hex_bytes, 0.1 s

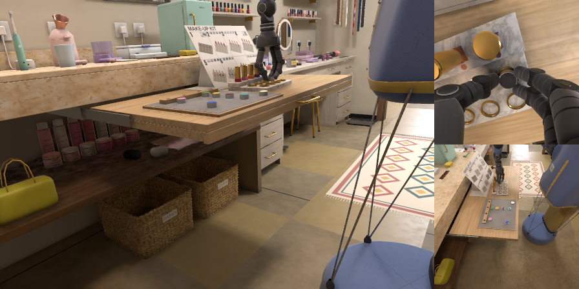R 216 128 1323, 3 100 2, 84 -4 54, 20, tips 0 -22 177, 15 20 178, -15 21 178. Base. Camera 987, -2 31 95, 100 7 0

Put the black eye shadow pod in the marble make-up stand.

800800800800800800D948007EF80180080E80180080F800800800800
